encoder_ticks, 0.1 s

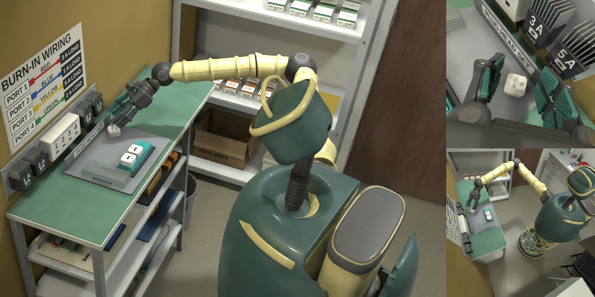R joints 110 58 66 100 -58 -37 -31, 850 -236 87, 42 62 -66, 83 -55 1, 58. Torso joints 517. Base. Camera -232 854 1203, 39 -67 -63, -82 -56 9
3303,2710,2795,3181,1384,1631,1699,58,517,0,0,2048

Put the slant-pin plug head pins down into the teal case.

3301,2710,2793,3182,1383,1635,1699,58,516,0,0,2048
